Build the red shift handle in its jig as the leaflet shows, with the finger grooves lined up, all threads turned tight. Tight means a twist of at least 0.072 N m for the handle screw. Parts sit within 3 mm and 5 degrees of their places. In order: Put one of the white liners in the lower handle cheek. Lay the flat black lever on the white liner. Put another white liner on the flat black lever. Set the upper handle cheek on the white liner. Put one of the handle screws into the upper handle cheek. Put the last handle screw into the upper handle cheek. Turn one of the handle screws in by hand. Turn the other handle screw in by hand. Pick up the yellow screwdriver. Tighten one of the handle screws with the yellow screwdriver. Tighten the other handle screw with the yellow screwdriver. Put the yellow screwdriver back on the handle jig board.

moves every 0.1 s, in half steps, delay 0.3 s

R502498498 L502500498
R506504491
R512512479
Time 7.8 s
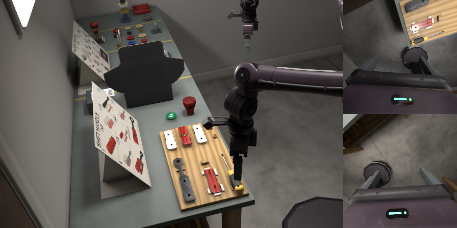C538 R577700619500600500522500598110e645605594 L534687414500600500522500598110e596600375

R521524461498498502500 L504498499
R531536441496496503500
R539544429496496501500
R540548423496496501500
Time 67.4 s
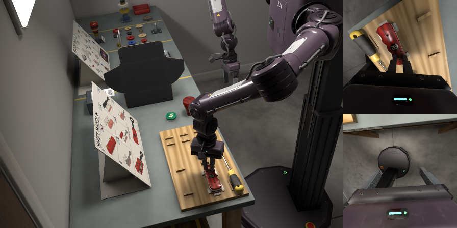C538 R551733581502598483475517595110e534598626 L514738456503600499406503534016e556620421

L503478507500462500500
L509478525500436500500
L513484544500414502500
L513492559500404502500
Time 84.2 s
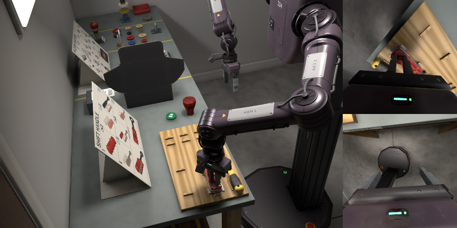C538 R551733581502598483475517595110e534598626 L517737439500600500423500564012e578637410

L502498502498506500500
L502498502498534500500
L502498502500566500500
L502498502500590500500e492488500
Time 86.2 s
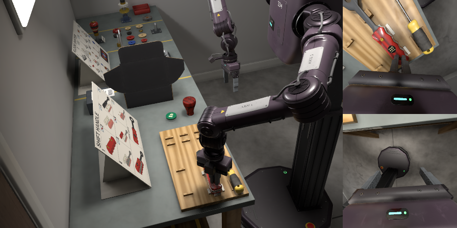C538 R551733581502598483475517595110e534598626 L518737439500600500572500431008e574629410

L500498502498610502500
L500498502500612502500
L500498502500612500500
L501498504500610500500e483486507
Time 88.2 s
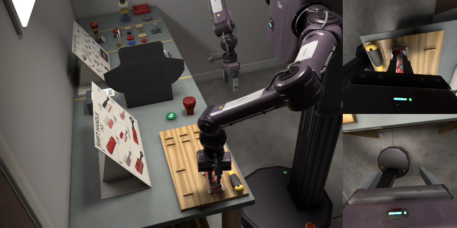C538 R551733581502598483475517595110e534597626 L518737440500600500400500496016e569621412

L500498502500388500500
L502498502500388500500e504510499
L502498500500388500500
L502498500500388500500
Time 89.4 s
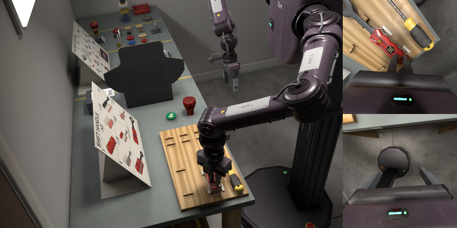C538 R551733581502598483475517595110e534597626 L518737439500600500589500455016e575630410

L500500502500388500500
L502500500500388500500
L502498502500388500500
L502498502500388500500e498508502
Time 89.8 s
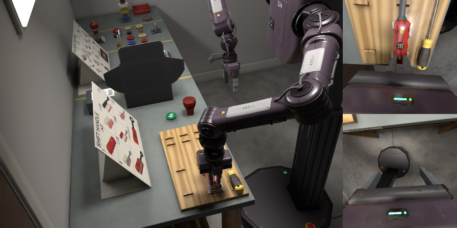C538 R551733581502598483475517595110e534597626 L518737440500600500596500528016e575631410

L502498502500388500500
L502498500500388500500
L502498500502390500500
L502498502502388500500e498506502
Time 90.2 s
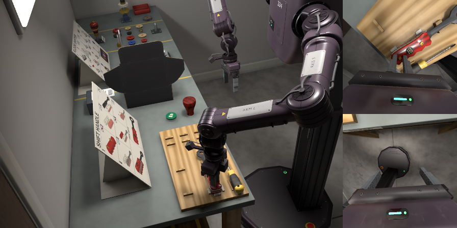C538 R551733581502598483475517595110e534598626 L518737440500600500531500595016e577634410

L502498502500390500500
L500498502500402500500
L502500502500418500500
L502498502500452500500
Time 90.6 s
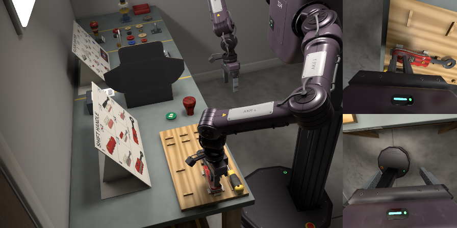C538 R551733581502598483475517595110e534597626 L518737439500600500458500591016e578635410

hold
L502498502500498502500
hold
hold
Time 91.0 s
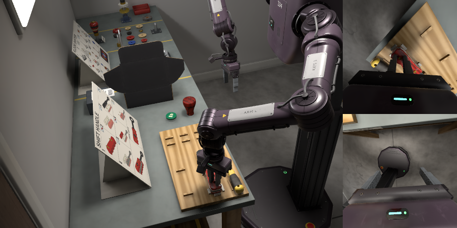C538 R551733581502598483475517595110e534598626 L518737439500600500420500560016e578637410

hold
L500498502
L500498502500500500484
hold
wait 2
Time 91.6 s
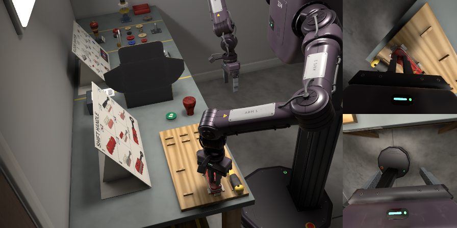C538 R551733581502598483475517595110e534598626 L518737440500600500420499560016e579637410

hold
hold
L502498502498506500500
L502498502498534500500
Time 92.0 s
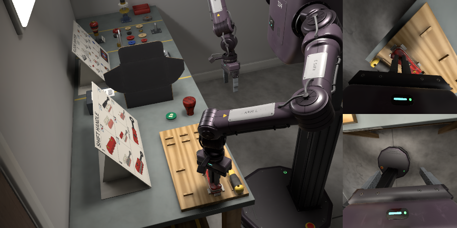C538 R551733581502598483475517595110e534598626 L518737440500600501420499560008e579637410

L502498502500568500500
L502498502500592498500e488492502
L502498502498604500500
L502498502498610500500
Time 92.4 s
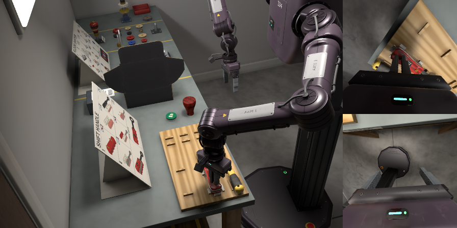C538 R551733581502598483475517595110e534598626 L517737440500600500439500579007e578636410

L502498502500612500500
L502498502500612500500e488488502
L502498502498612500500
L502498502498612500500
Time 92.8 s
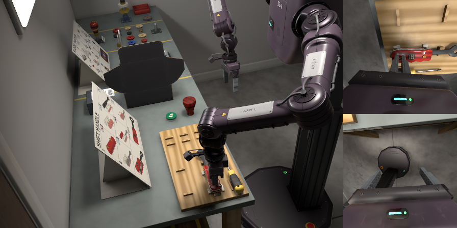C538 R551733581502598483475517595110e534598626 L517737440500600500506500600007e577635410

L502500502500612500500
L502500502500612500500
L502500502498612500500e488486502
L502500502498612500500
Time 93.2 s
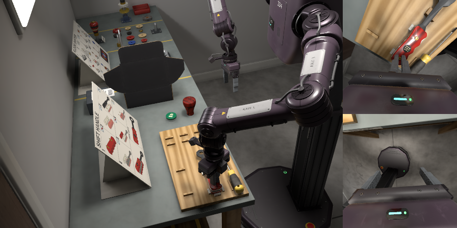C538 R551733581502598483475517595110e534598626 L518737440500600500586500551007e576632410

L502500502498612500500
L502500502500612500500
L502500502500612500500
L500500502500612500500
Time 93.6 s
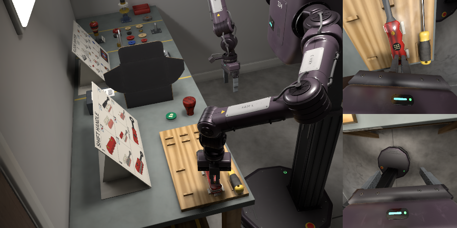C538 R551733581502598483475517595110e534598626 L518737440500600500595500469007e574630410

L500500502500612500500e487488505
L500500502500612500500
L500500502500612500500
L500500502500612502500
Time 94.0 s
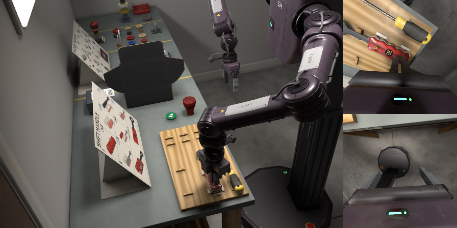C538 R551733581502598483475517595110e534597626 L518737440500600500539500408007e573628411

L500500502500612502500e489486504
L500500502500612500500
L500500502500612500500
L500500502500612500500
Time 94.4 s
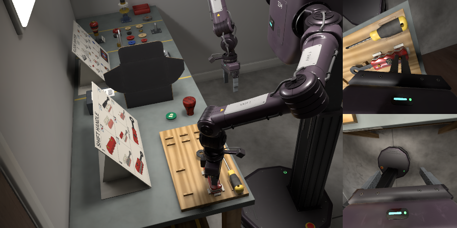C538 R551733581502598483475517595110e534598626 L518737440500600500466500406007e572626411

L500500502500610502500
L502500502500600502500e485488507
L503500504500582500510
L503500504500548500509
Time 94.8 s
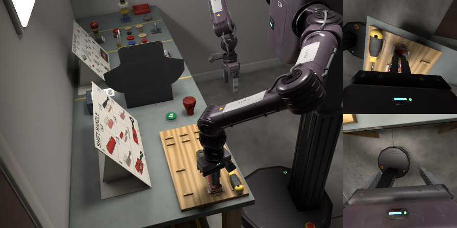C538 R551733581502598483475517595110e534598626 L518737439500600500403500475007e570623412

hold
L502500502
L502498500500494500500
L502498500500464500500
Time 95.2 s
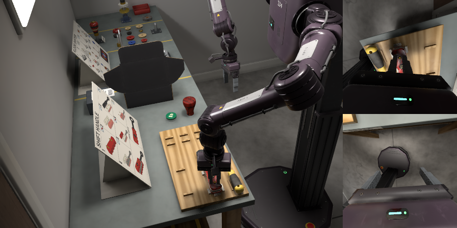C538 R551733581502598483475517595110e534598626 L518738440500600500401500514017e569621412

L502498502500432500500
L502498502500408500500
L502498500500394500500
L502498500500390500500
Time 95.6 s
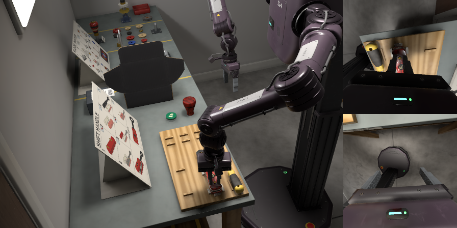C538 R551733581502598483475517595110e534598626 L518738440500600500401500487016e570622412

L502498502500388500500e502510500
L502498502500388500500
L500498502500388500500
L500498502500388500500
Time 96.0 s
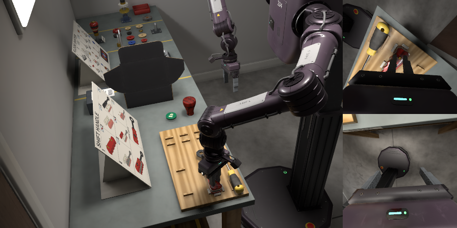C538 R551733581502598483475517595110e534597626 L518738440500600500434500425016e571625411

L502498500500388500500
L502498500500388500500e496508503
L502498502500388500500
L503498504500388500500
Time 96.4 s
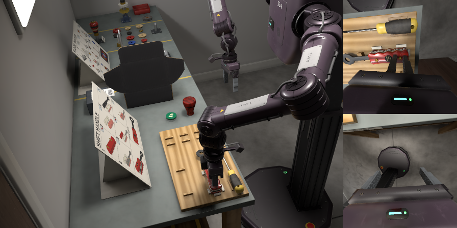C538 R551733581502598483475517595110e534597626 L517737440500600500514500401016e573627411

L504500501500388500500
L502500500500388500500
L502498502500388500500e498508502
L500498502500390500500
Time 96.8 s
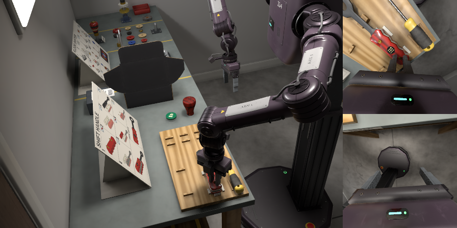C538 R551733581502598483475517595110e534598626 L518737440500600500584500446016e574629410

L500498502500390500500
L502498502500388500500
L502498502500386500500
L502498502500388500500e498506502
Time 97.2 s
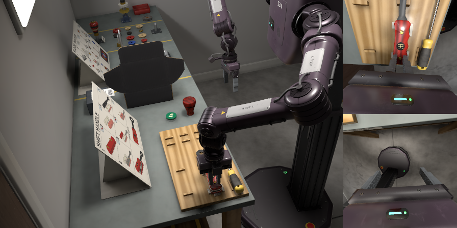C538 R551733581502598483475517595110e534598626 L517738440500600500592500538016e576632410

L502498500500388500500
L500498500500388502500
L502500502500388500500
L502498502502388500500
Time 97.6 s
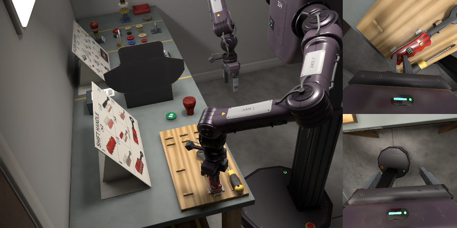C538 R551733581502598483475517595110e534597626 L517737440500600500531500595016e576634410

L502498502500392502500e498508502
L502498502500402500500
L502498502500418500500
L502498502500452500500
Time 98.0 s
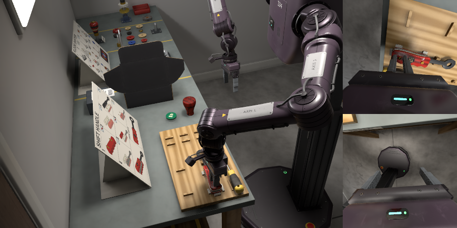C538 R551733581502598483475517595110e534598626 L518738440500600500449500586016e578636410

hold
hold
hold
hold
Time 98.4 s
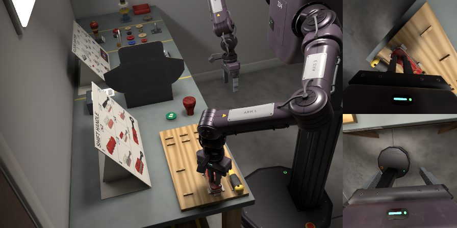C538 R551733581502598483475517595110e534597626 L518737440500600500420500560016e578637410

L502498502500500500484
hold
hold
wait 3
L502500502500518500500
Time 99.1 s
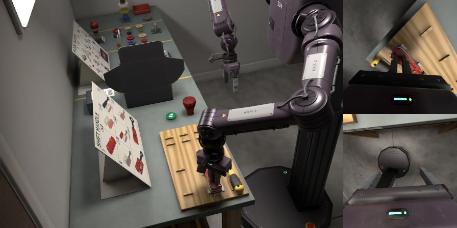C538 R551733581502598483475517595110e534598626 L518737440500600500420500560008e578637410

L502500502500552500500
L502500502500580500500e490492502
L502500502500600500500
L502500502500610500500
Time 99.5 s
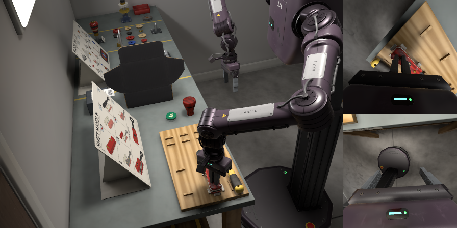C538 R551733581502598483475517595110e534598626 L518737440500600500423500564007e578637410

L502500502500612500500
L502500502500612500500e490490502
L502500502500612500500
L502500502500612500500
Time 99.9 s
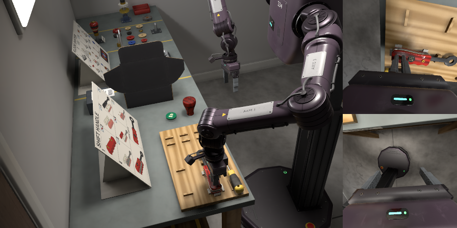C538 R551733581502598483475517595110e534598626 L518737440500600500496500600007e577635410

L502500502500612500500
L502500502500612500500e490488502
L502500502500612502500
L502500502498612502500
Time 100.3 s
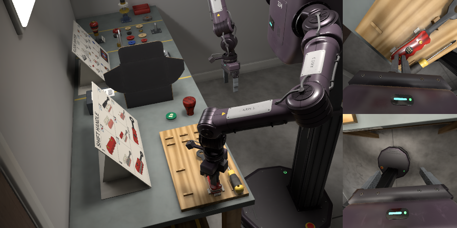C538 R551733581502598483475517595110e534598626 L518737440500600500573500569007e576633410

L502500502498612500500
L502500502498612500500
L502500502500612500500e490486502
L502500502500612500500
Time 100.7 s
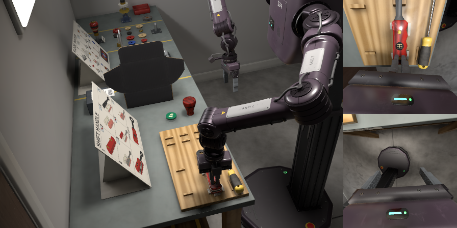C538 R551733581502598483475517595110e534598626 L518737440500600500599500490007e575631410

L502500502500612500500
L502500502500612500500
L502500502500612500500
L502500502500612500500e487484505
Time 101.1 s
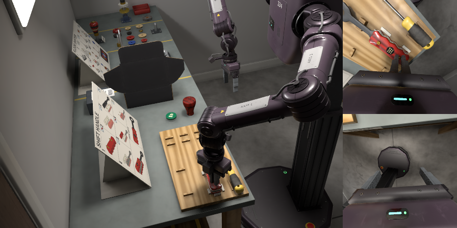C538 R551733581502598483475517595110e534598626 L518737440500600500557500418007e573628410

L502500502500612500500
L502500502498612500500
L502500502500612502500
L502500502500612500500
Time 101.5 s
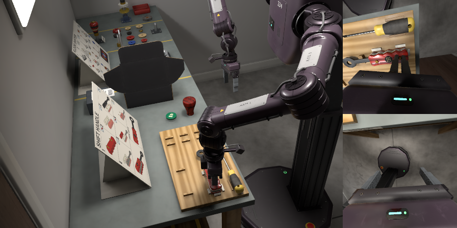C538 R551733581502598483475517595110e534598626 L518737440500600500475500403007e572625411

L502500502500612500500
L502500502500604500500e485486507
L502500502500592500500
L502500502498566500510
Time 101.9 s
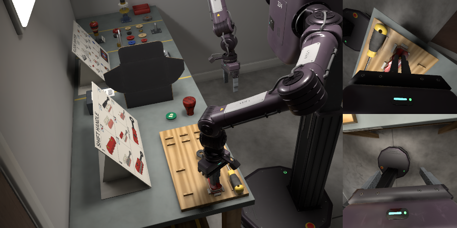C538 R551733581502598483475517595110e534598626 L518738440500600500410500456007e570623411

L502500502500530500509
hold
L502500500500500500500
L502496500500484500500
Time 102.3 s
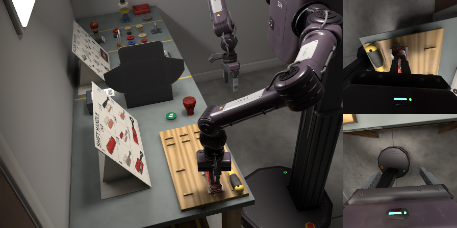C538 R551733581502598483475517595110e534598626 L518738440500600500401500511007e569621412

L502492502500454500500
L502488502500426500500
L500486502500406500500
L503488504500398500500
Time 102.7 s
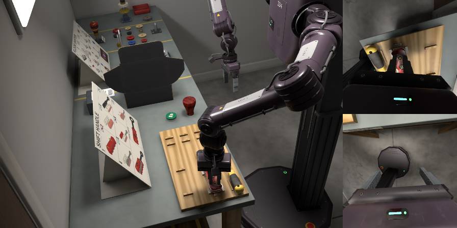C538 R551733581502598483475517595110e534598626 L518738440500600500400500510016e569621412

L501490506500396500500e500504500
L501492506500394500500
L500492508500394500500
L500496510500394500500
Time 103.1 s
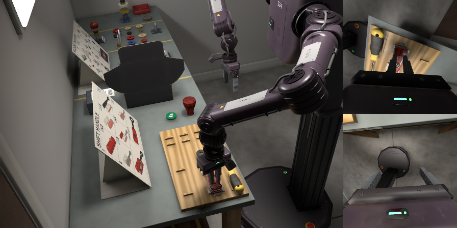C538 R551733581502598483475517595110e534597626 L518735440500600500416500446016e572623411

L498498513500396500500
L498498513500396500500
L498498513500394500500e491508506
L501500514500394500500e491508506
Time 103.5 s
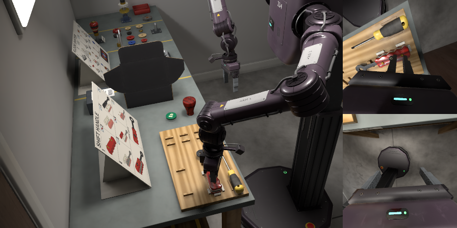C538 R551733581502598483475517595110e534597626 L517734442500600500491500400016e572626411

L499500515500396500500e493512505
L501500514500396500500e493514505
L499498515500394500500e493512505
L499498515500394500500e493512505
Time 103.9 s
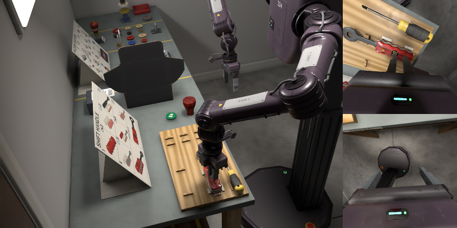C538 R551733581502598483475517595110e534598626 L517734445500600500566500425016e572628411

L500500512500396500500
L498500513500396500500
L498500513500394500500
L499500515500394500500
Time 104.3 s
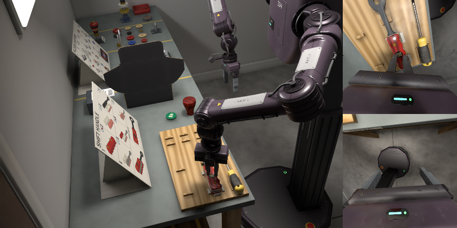C538 R551733581502598483475517595110e534598626 L516734447500600500600500495016e571631412

L499500515500394500500e493510505
L501500514500394500500e493508505
L499498515500396500500e493514507
L499500515502396500500e495516507
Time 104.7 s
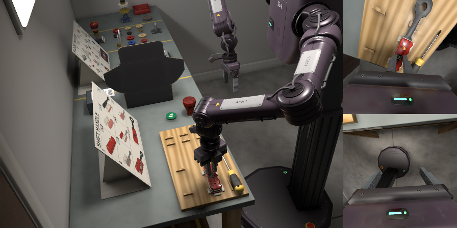C538 R551733581502598483475517595110e534598626 L515735450500600500572500569016e571634413

L500502512500394502500e495514507
L500502512500394500500e495514507
L499502515502394500500e492516510
L498506513500404500500
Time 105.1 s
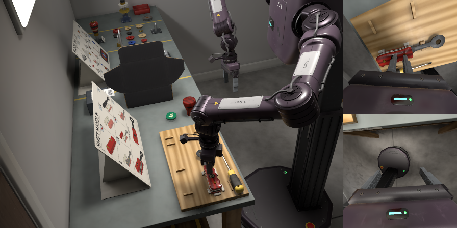C538 R551733581502598483475517595110e534598626 L515735453500600500510500599016e570636414

L500508510500420500500
L501506506500446500500
L503502504500476500500
hold
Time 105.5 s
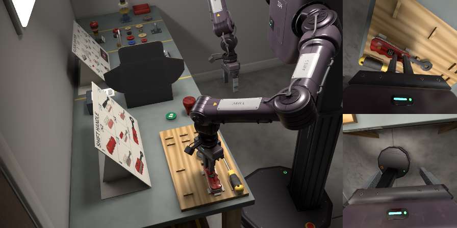C538 R551733581502598483475517595110e534598626 L514736456500600500432500573016e570640415

hold
hold
hold
L502498500500500502484
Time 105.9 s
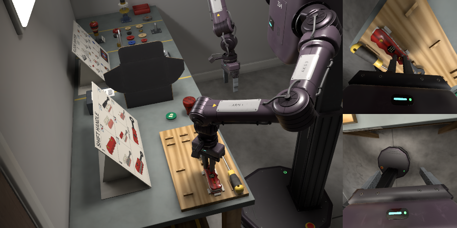C538 R551733581502598483475517595110e534598626 L514737456500600500420500560016e570641416

hold
hold
hold
hold
hold
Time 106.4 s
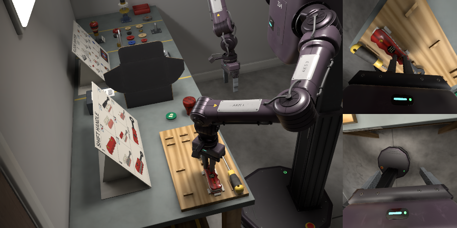C538 R551733581502598483475517595110e534598626 L514737456499600500420499560008e570641415

L502500502500518500500
L502500502500550500500
L502500502498578500500
L502500502498596500500
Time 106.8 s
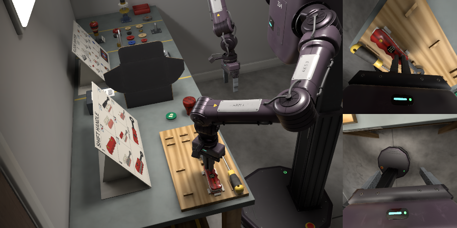C538 R551733581502598483475517595110e534598626 L514737456500600500423499564007e570641415

L502500502500604498500
L502500502500606498500
L502500502498606500500
L502500500498608500500
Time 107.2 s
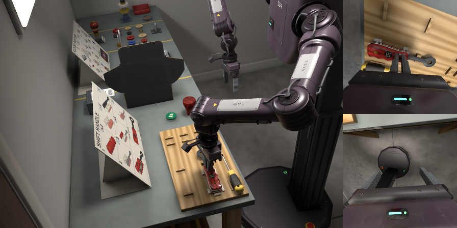C538 R551733581502598483475517595110e534598626 L514737456500600500482500598007e569639415

L502500500500608500500e488486502
L502500500500606500500
L502500500498606500500
L502500500498606500500
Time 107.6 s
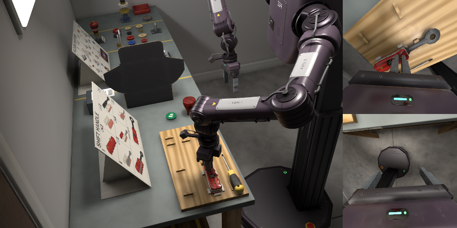C538 R551733581502598483475517595110e534598626 L514737456500600500551500586007e568638416

L502500500500608500500e489488504
L502500500500608502500
L502500500500606502500
L502500500498606500500e487484505
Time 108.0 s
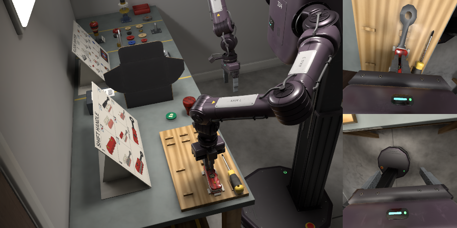C538 R551733581502598483475517595110e534597626 L514737456500600500599500511007e566634416

L500500500498608500500
L500500500500608500500
L500500500500608500500
L500500502498608502500
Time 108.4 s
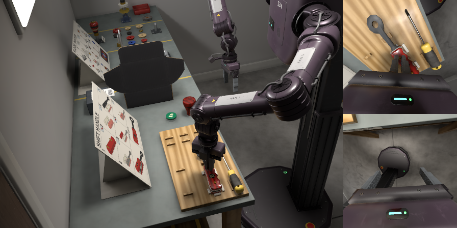C538 R551733581502598483475517595110e534598626 L514737456500600500576500435007e564631416

L500500502500606502500e487482507
L500500502500606500500
L500500502500608500500
L500500502500608502500
